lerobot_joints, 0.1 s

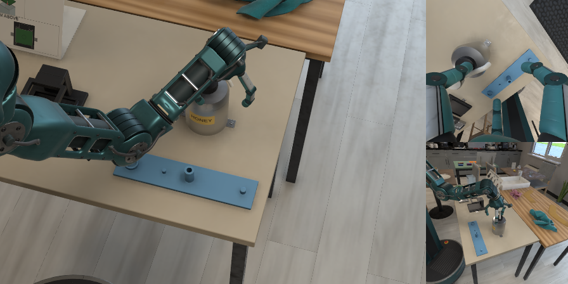R joints -8 33 81 29 -85 137, 585 125 983, 0 0 -100, -56 -83 0, 99, tips 0 -58 152, 50 29 153, -50 29 152. Torso joints 772. Base. Camera 39 -687 2275, 29 46 -84, 85 -52 1
{"j1.pos": -8.0, "j2.pos": 32.9, "j3.pos": 81.0, "j4.pos": 28.8, "j5.pos": -85.0, "j6.pos": 136.9, "grip.pos": 67, "thumb_x.pos": 0.0, "thumb_y.pos": -58.2, "thumb_z.pos": 152.0, "index_x.pos": 50.2, "index_y.pos": 29.0, "index_z.pos": 152.6, "middle_x.pos": -50.2, "middle_y.pos": 29.0, "middle_z.pos": 152.2, "t1.pos": 772.4, "forward.pos": 0.0, "left.pos": 0.0, "turn_left.pos": 0.0}

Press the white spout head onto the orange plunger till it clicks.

{"j1.pos": -6.7, "j2.pos": 31.1, "j3.pos": 84.2, "j4.pos": 31.5, "j5.pos": -89.1, "j6.pos": 133.1, "grip.pos": 68, "thumb_x.pos": 0.0, "thumb_y.pos": -57.6, "thumb_z.pos": 151.9, "index_x.pos": 50.1, "index_y.pos": 29.1, "index_z.pos": 152.4, "middle_x.pos": -50.3, "middle_y.pos": 28.9, "middle_z.pos": 152.2, "t1.pos": 772.4, "forward.pos": 0.1, "left.pos": 0.0, "turn_left.pos": 0.0}
